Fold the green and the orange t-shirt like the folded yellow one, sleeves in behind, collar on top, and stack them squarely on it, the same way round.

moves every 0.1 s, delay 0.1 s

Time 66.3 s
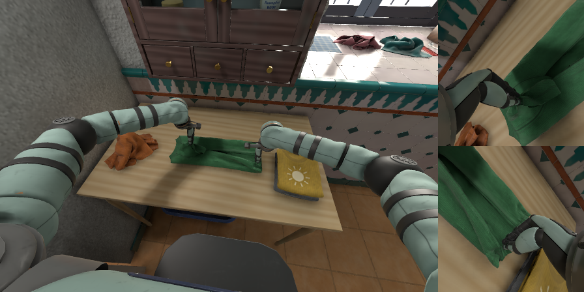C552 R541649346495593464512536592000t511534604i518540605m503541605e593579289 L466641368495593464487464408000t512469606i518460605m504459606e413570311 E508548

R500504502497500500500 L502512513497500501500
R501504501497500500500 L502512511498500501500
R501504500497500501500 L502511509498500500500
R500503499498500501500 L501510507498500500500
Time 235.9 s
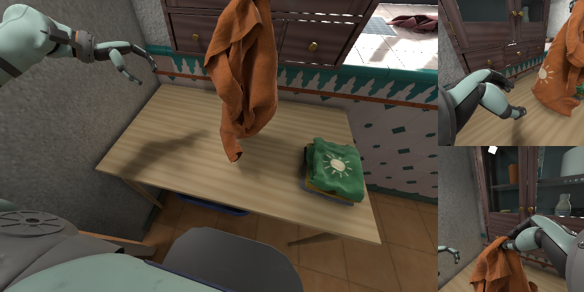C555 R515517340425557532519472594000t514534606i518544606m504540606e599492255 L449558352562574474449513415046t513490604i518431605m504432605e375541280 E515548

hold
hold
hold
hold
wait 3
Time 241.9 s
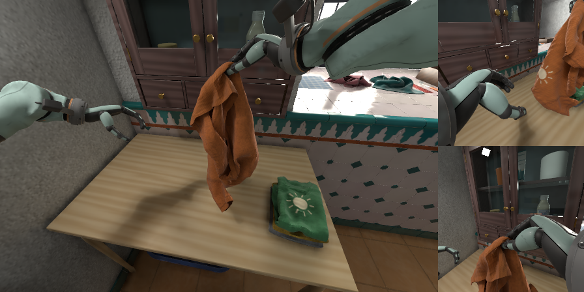C540 R506522338422557526511472595000t514534606i518544606m504540606e597497260 L439563344564574479456513411046t513490604i518431605m504432605e372546266 E510533

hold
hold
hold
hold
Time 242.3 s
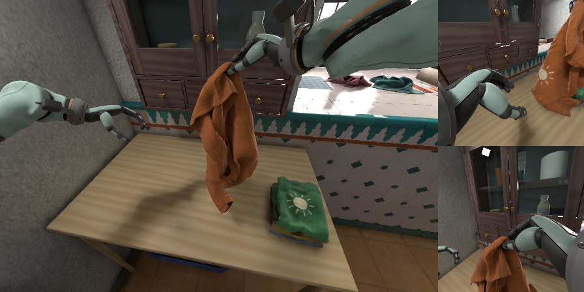C540 R506522338422557526511472595000t514534606i518544606m504540606e597497260 L439563344564574479456513411046t513490604i518431605m504432605e372546266 E510533

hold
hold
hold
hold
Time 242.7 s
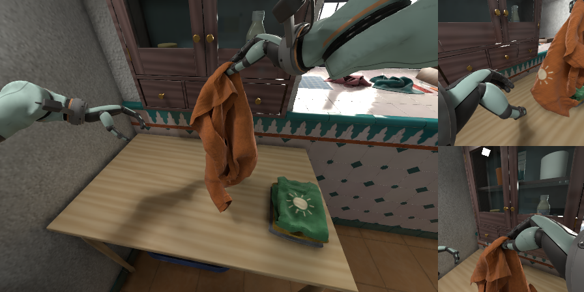C540 R506522338422557526511472595000t514534606i518544606m504540606e597497260 L439563344564574479456513411046t513490604i518431605m504432605e372546266 E510533

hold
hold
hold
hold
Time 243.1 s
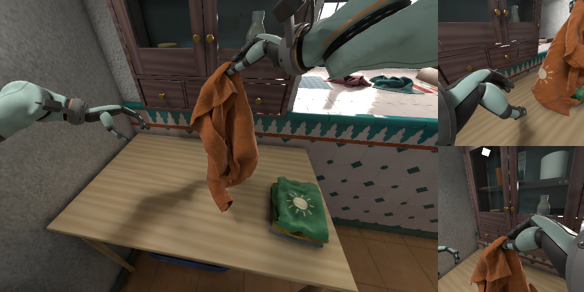C540 R506522338422557526511472595000t514534606i518544606m504540606e597497260 L439563344564574479456513411046t513490604i518431605m504432605e372546266 E510533

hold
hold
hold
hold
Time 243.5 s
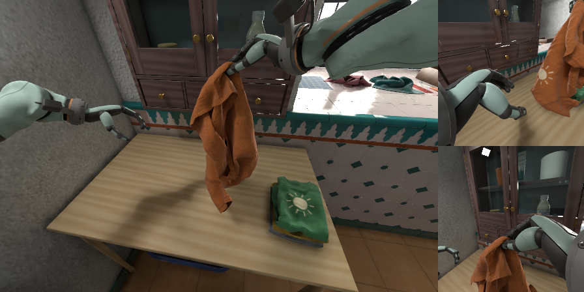C540 R506522338422557526511472595000t514534606i518544606m504540606e597497260 L439563344564574479456513411046t513490604i518431605m504432605e372546266 E510533

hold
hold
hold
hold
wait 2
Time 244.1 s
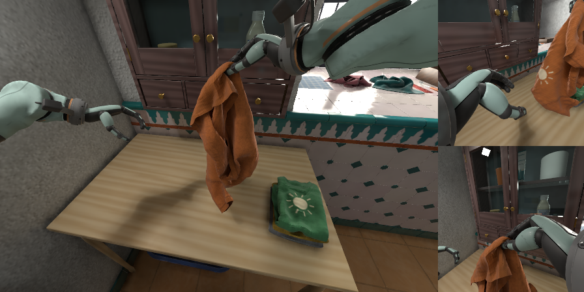C540 R506522338422557526511472595000t514534606i518544606m504540606e597497260 L439563344564574479456513411046t513490604i518431605m504432605e372546266 E510533

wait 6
R500498501500502500500 L505500497499498499500t499497500i500502500m500501500
R499498505501504500500 L510502496498496497500t500496500e499505499
R498498507501505499500 L513503496498494497500t500490499i500506500m500503500e499509500
R497498508501506499500 L514504497498494496500t500499500i500501500m500500501e499509500
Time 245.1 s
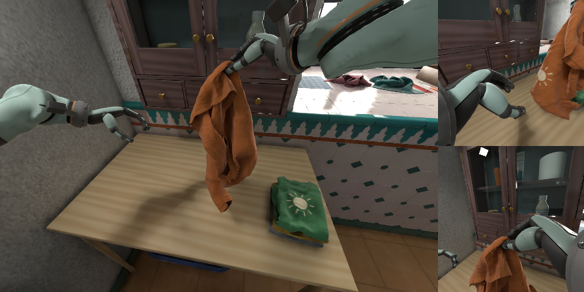C540 R505522340424558529514471595000t514534606i518544606m504540606e596497261 L441564343567572481460513409042t513487604i518433605m504432605e371546266 E510533

R497498508501506499500 L515504496498493496500t500493500i500505500m500503500e499509500
R497499509501506499500 L516504495497492496500t500504500i500499500m500501500
R497498509501507499500 L517504495497492495500
R497499509501508499500 L517505495497492495500t500504500
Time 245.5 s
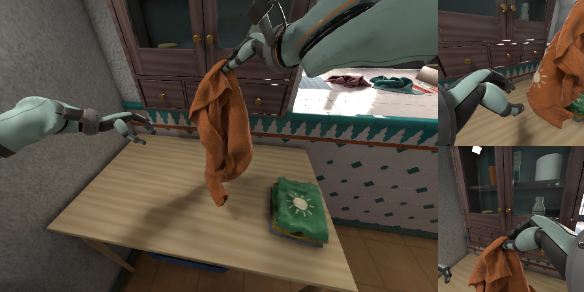C540 R504523345428559536522470593000t514534606i518544606m504539606e591496264 L448567343573567486471511405036t513484604i518436605m504434605e371549265 E510533

R496498511501508499500 L518505496497492495500
R496498511501507499500 L518505496497492495500
R496498511501507499500 L518505496497492495500
R497498510501507499500 L518505495497492495500
